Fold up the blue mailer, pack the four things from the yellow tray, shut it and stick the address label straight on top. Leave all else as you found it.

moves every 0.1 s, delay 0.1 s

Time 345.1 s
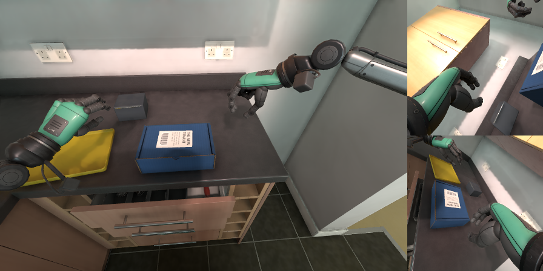C543 R530563348482598511416479550024t515527624i523567626m506566625r490540566l479539560e618534274 L430563345509541591450581469026t515473624i524433625m506433625r490460566l478461560e374535226 E495539

hold
hold
L501499498
hold
hold
hold
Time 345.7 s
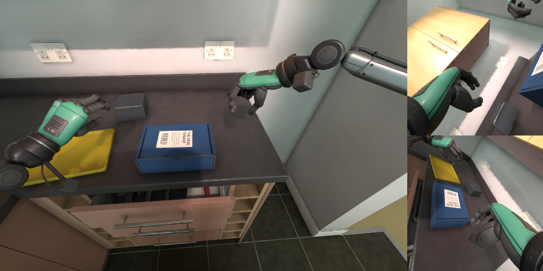C543 R530563348482598511416479550024t515527624i523567626m506566625r490540566l479539560e618534274 L430563345509541591450581469026t515473624i524433625m506433625r490460566l478461560e374535225 E495539

hold
hold
hold
hold
hold
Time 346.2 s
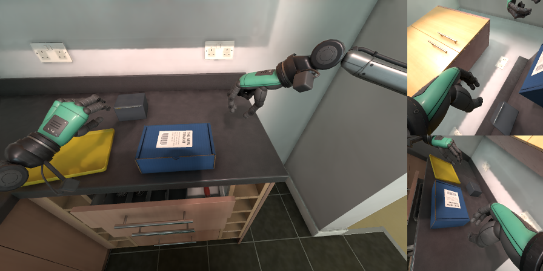C543 R530563348482598511416479550024t515527624i523567626m506566625r490540566l479539560e618534274 L430563345509541591450581469026t515473624i524433625m506433625r490460566l478461560e374535225 E495539

hold
hold
hold
hold
hold
